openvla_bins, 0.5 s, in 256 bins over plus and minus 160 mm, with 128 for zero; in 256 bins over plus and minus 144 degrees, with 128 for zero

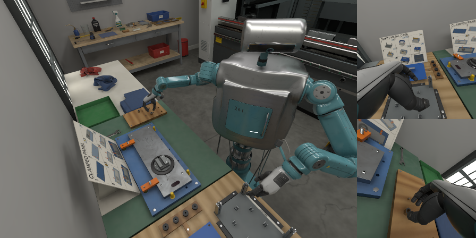R -201 -70 1305, 7 77 64, -100 4 5, 24, tips 15 27 124, 24 66 125, 6 67 125. L 284 255 684, -31 46 83, 65 -53 54, 37, tips 15 -11 124, 15 -82 126, 6 -44 74. Base. Camera 828, -7 -76 -65

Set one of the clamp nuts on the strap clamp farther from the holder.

129 133 134 128 128 128 69 128 128 128 128 128 128 128 128 128 128 128 128 128 128 128 99 128 128 128 128 128 128 128 128 128 128 128 128
